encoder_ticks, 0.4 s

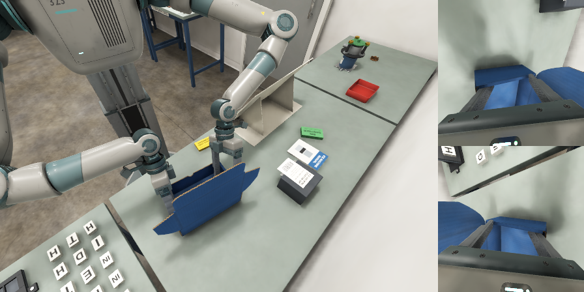R joints 57 20 -94 108 -152 90 11, 557 -35 63, 46 -7 -89, -87 15 -46, 100. L joints 70 47 -111 116 -151 50 14, 563 182 67, 45 -24 -86, 89 20 41, 99. Torso joints 906. Base. Camera 857 -40 723, -53 34 -78, 55 84 -1
2694,2272,982,3275,323,3077,2169,100,2840,2583,790,3370,329,2616,2203,99,906,0,0,2048

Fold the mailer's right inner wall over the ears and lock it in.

2703,2272,1024,3289,378,3082,2186,97,2877,2580,782,3395,372,2662,2179,97,904,0,0,2048
